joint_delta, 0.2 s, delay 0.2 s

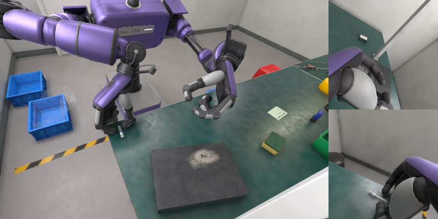R joints 138 35 -113 109 75 -103 161, 858 -346 2, 37 2 -93, 8 -100 1, 12, tips 30 54 195, 30 110 197, 11 76 130, -17 71 116, -37 68 104. L joints 90 9 -36 78 62 -64 80, 1006 -115 193, -9 -94 -33, -97 1 24, 11, tips 30 -56 196, 31 -109 198, 10 -76 130, -17 -70 116, -37 -68 105. Torso joints 101. Camera 1315 -426 590, -59 39 -71, 47 88 9

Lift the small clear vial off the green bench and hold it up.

R499501500500501502500488t501513496i502487495m500499493r500500494l501501495 L501500500500500500500501t500500500i500500500m499500500r500500500l500500500
